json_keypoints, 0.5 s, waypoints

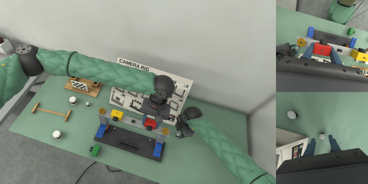R 697 -504 53, 0 0 -100, -88 -48 0, 44. L 598 -331 264, -26 1 -96, 0 100 0, 49. Base. Camera 269 -314 978, 55 9 -83, 28 -96 8
{"right": {"points": [696.4, -503.5, 173.0, 724.8, -488.1, 53.1, 668.7, -519.0, 53.0]}, "left": {"points": [629.7, -331.8, 379.4, 598.2, -296.5, 263.8, 598.0, -365.9, 263.5]}, "base": [0.0, 0.0, 0.000]}

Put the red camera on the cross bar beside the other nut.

{"right": {"points": [696.3, -503.5, 173.2, 724.7, -488.1, 53.3, 668.5, -519.0, 53.1]}, "left": {"points": [630.6, -333.1, 365.9, 599.2, -303.3, 250.3, 599.0, -361.6, 250.0]}, "base": [0.0, -0.1, 0.000]}
